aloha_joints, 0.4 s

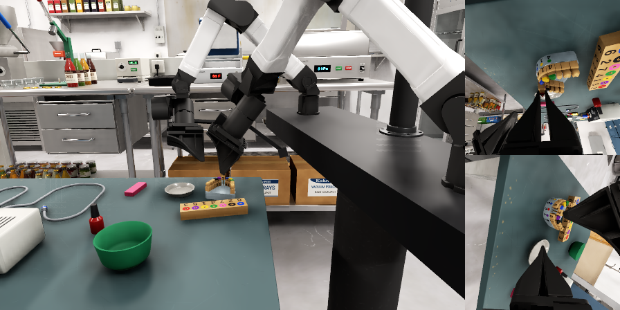R joints -1 46 104 31 42 -6, 401 -182 70, 1 74 -67, -8 67 74, 0. L joints 61 48 93 14 118 44, 348 -103 59, 60 -10 -79, 17 99 1, 8. Camera 417 633 325, -12 -95 -29, -99 13 -2
[1.059, 0.830, 1.619, 0.246, 2.065, 0.770, 0.11, -0.016, 0.806, 1.811, 0.535, 0.731, -0.100, 0.00]

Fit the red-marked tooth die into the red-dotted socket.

[1.059, 0.838, 1.618, 0.241, 2.065, 0.771, 0.05, -0.016, 0.806, 1.811, 0.535, 0.731, -0.100, 0.00]
